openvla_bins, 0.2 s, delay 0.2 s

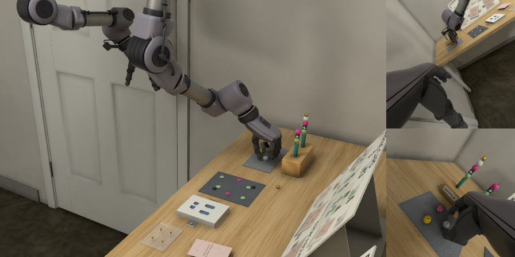R 225 84 1425, -1 90 43, 97 11 -21, 12, tips 15 27 124, 22 65 125, 5 44 74, -11 40 66, -27 37 59. L -181 -156 1656, -1 91 42, -94 -15 31, 96, tips 15 12 123, 26 -105 124, 5 -106 125, -16 -106 122, -40 -102 103. Base. Camera 699, 1 -91 -42

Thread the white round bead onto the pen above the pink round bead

128 129 128 128 128 128 31 128 129 128 128 128 128 128 128 128 128 128 128 128 128 128 128 128 128 128 128 128 255 128 128 128 128 128 128 128 128 128 128 128 128 128 128 128 128 128 128
